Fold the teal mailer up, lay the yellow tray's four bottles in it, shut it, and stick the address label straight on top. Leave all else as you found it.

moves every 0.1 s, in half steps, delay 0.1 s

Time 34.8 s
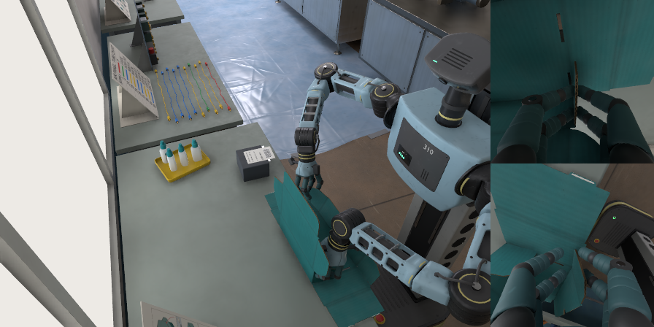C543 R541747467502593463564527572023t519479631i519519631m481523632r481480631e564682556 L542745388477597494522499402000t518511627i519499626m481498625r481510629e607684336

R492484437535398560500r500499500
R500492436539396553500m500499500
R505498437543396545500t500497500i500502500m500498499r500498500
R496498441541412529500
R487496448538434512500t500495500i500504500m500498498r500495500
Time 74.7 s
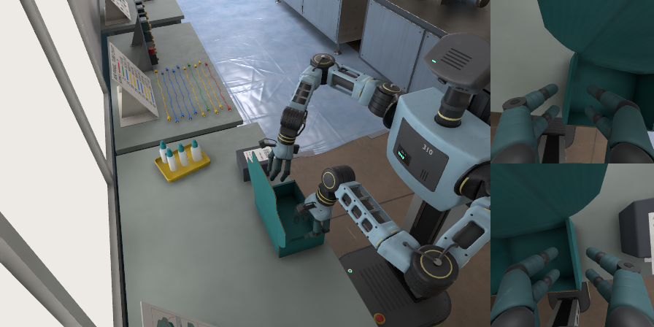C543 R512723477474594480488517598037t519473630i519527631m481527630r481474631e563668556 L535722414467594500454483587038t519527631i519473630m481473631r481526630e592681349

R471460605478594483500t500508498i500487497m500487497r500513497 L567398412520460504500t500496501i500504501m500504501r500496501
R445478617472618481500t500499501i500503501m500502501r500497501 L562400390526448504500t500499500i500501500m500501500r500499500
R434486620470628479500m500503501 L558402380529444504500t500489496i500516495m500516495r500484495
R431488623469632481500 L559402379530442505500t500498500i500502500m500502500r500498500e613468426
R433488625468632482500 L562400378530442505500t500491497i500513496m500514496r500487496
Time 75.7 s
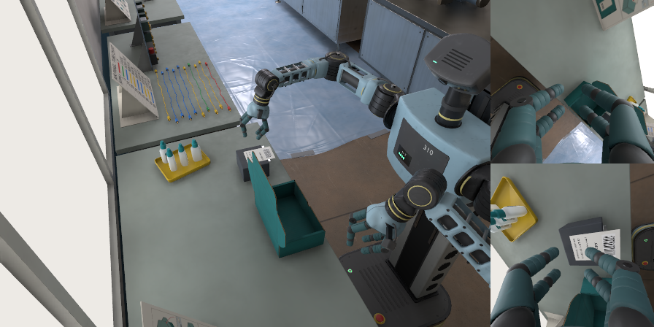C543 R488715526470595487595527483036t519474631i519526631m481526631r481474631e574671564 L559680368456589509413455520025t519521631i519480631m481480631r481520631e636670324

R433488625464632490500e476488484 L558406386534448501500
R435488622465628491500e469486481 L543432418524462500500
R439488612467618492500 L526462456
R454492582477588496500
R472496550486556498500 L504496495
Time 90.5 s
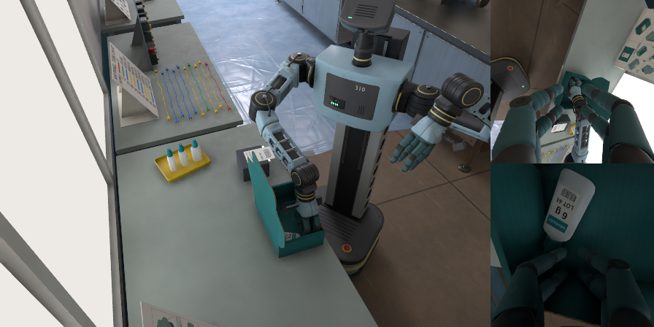C543 R537752432507597478470523592016t518484631i519516631m481517631r481484631e502679512 L595667423455588483433454441025t519521631i519479631m481479631r481520631e677668445

R500502503t500492500m500507500
Rr500496500
hold
hold
R500488503t500497500i500503500m500503500r500497500
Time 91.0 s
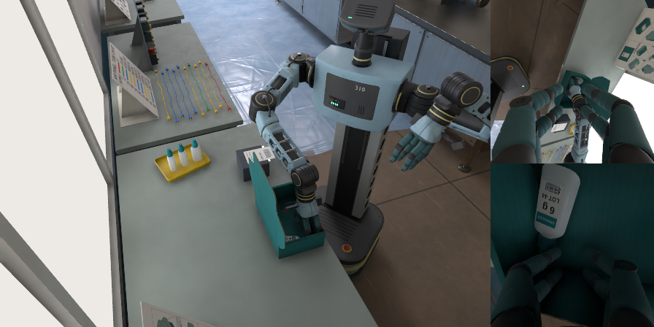C543 R537753432507597478470523592030t518476631i519523631m481524631r481477631e502679512 L594667423455588483433454441025t519521631i519479631m481479631r481520631e677668445

R500450503502500507500
R503410503507502519500t500495500i500506500m500505500r500495500
R507390501517504541500i500504500r500496500
R509388508522510554500t500500501i500501500m500501500r500499500 L500500503
R487394536516528546500t500502500i500499500m500499500
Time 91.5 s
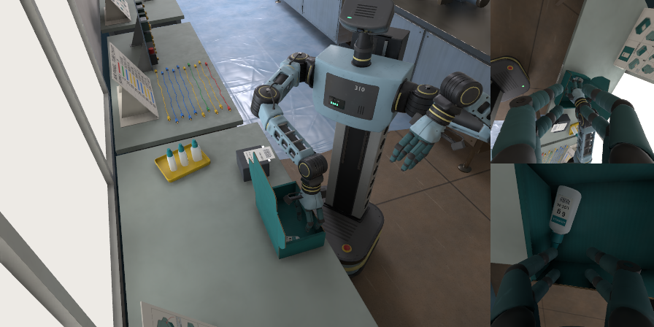C543 R537737432489598485469511594040t518471631i519528631m481528631r481472631e509669508 L594667423455588483433454441025t519521631i519479631m481479631r481520631e677668445

R459396571503546527500t500502500
R430400601488562508500
R414400616480570496500
R410402623477574490500
R413402623477574487500
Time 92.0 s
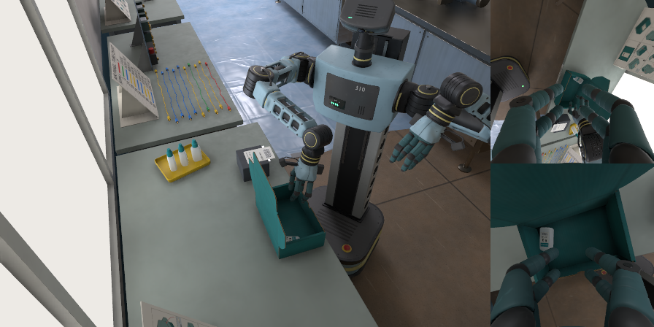C543 R524716451476596486508516598037t518473631i519527631m481527631r481473631e495654521 L594667423455588483433454441025t519521631i519479631m481479631r481520631e677668445

R411406622478576486500
R404416621478574483500e424468647
R387444616478572483500e432492653
R370470612479570484500
R358490607480570483500
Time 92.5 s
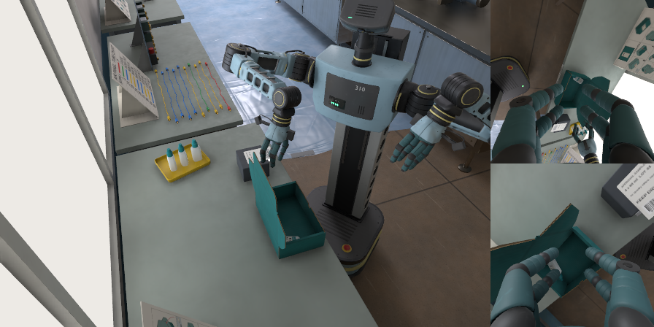C543 R503701474478596481557528577037t518473631i519527631m481527631r481473631e478649552 L594667423454587483433454441025t519521631i519479631m481479631r481520631e677668445

R353498603480568483500
R353500603482568481500
R355502601482566484500
R357512590485562484500
R360522577485556484500
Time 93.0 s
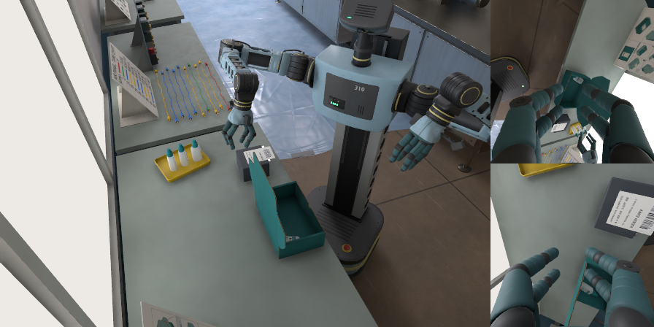C543 R473701494481595477589527538037t518473631i519527631m481527631r481473631e474660582 L594667423454587483433454441025t519521631i519479631m481479631r481520631e677668445

R362530565486552485500
R363532558486550488500
R365534557486550488500
R365536557488548487500e509514526
R365536557488548487500e505508515
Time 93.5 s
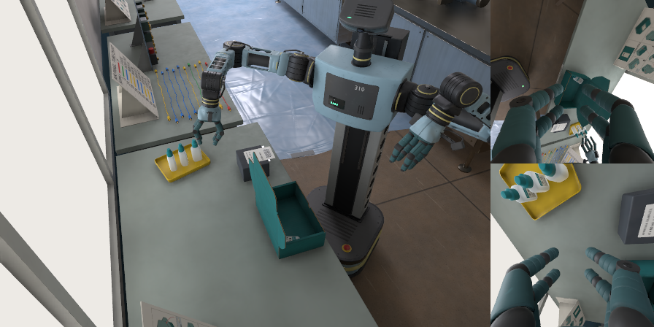C543 R445708506483595474598518502037t518473631i519527631m481527631r481473631e476667593 L594667423455588483433454441025t519521631i519479631m481479631r481520631e677668445

R363534555488548487500
R366534555488548487500
R366534555488548487500
R370534554488546487500
R383530549488542489500
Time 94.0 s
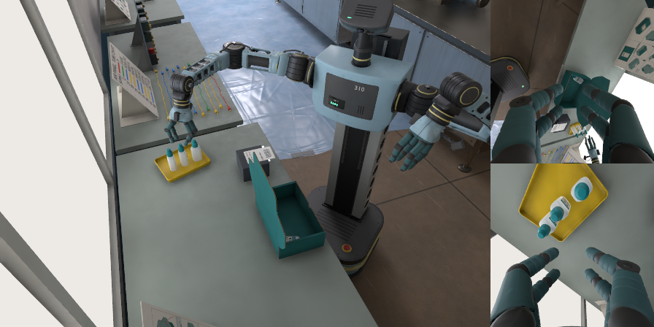C543 R417715516485595471595505468037t518473631i519527631m481527631r481473631e475668590 L594667423455588483433454441025t519521631i519479631m481479631r481520631e677668445

R416520535491530492500
R450512523495520496500
hold
hold
hold
